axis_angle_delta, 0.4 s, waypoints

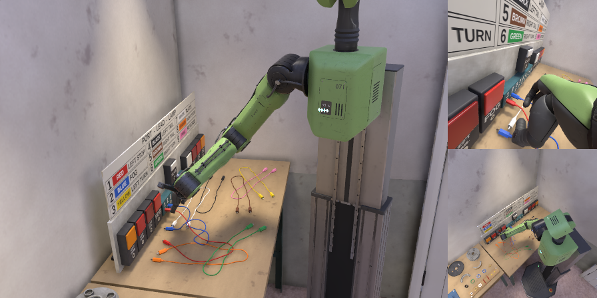R 250 -535 112, 8 -39 -92, -86 -49 14, 13, tips 17 27 106, 18 67 108, 6 43 74, -10 40 66. Base. Camera 1180 396 877, -74 -55 -39, -58 81 -4

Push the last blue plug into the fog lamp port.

position: -1.2 -0.8 -4.5; rotation: 0.41 -0.45 0.79 5.0; gripper: 1.3; thumb: 0.0 0.0 0.0; index: 0.0 0.0 0.0; middle: 0.0 0.0 0.0; ring: 0.0 0.0 0.0
base: 0.0 0.0 0.0
